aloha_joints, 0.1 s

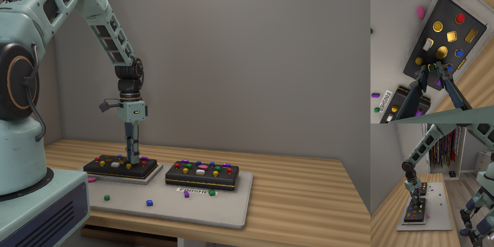R joints -10 52 -10 81 11 47 43, 613 39 71, 0 0 -100, 72 69 0, 24. Torso joints 415. Base. Camera -350 -375 417, 95 23 -23, 24 -97 0
[-0.179, 0.914, -0.174, 1.414, 0.184, 0.827, 0.751, 0.17, 0.415, 0.000, 0.000, 0.000]

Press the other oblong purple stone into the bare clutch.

[-0.180, 0.891, -0.177, 1.424, 0.182, 0.839, 0.750, 0.17, 0.415, 0.000, 0.000, 0.000]
